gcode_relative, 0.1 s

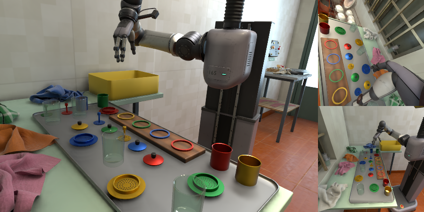R 365 -241 266, -18 -3 -98, 95 26 -18, 81, tips 13 -11 103, 20 89 104, 5 90 105, -8 34 56. Base. Camera 910 288 327, -78 -55 -30, -59 81 6

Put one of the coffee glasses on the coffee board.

G91 G1 X7.8 Y-14.2 Z-6.6 A1.5 B0.6 C4.7 S80.6
